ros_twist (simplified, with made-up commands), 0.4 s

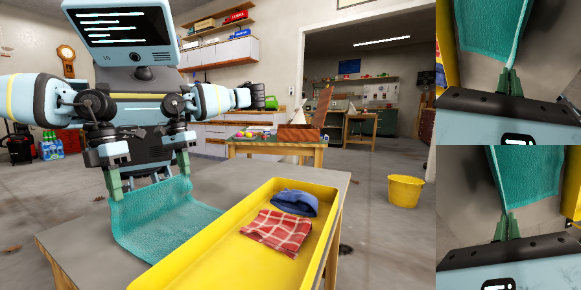R 527 -152 105, 18 9 -98, 89 40 19, 4. L 436 50 105, 19 8 -98, -89 -41 -21, 4. Base. Camera 1040 -161 302, -86 47 -18, 48 87 -2

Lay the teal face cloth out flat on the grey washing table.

right_twist: {linear: {x: -0.145, y: -0.064, z: -0.142}, angular: {x: -0.16, y: 0.35, z: 0.01}}
right_gripper: {position: 0.003}
left_twist: {linear: {x: -0.141, y: -0.065, z: -0.143}, angular: {x: -0.15, y: 0.36, z: 0.00}}
left_gripper: {position: 0.002}
cmd_vel: {linear: {x: 0.000, y: 0.000}, angular: {z: 0.000}}
